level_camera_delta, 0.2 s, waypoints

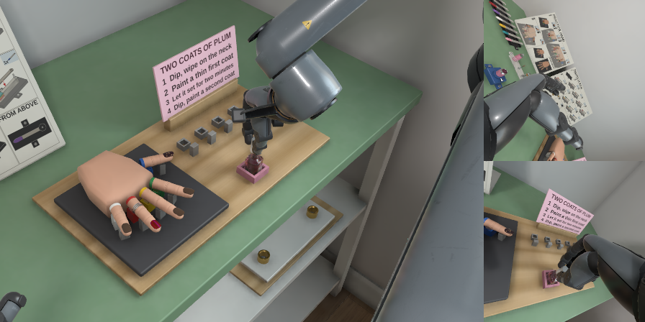R 74 618 695, -2 100 3, -25 -4 97, 8, tips 17 33 124, 24 57 125, 6 59 125, -14 43 56. L -212 435 251, 1 -15 99, 96 -28 -5, 96, tips 17 13 122, 29 -106 123, 6 -107 125, -18 -107 121. Base. Camera 702, 6 69 72, 100 -8 0

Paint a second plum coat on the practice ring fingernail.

R500500500500500500492t502514496i500491496m500494497r500500501 L501500500 B500500500
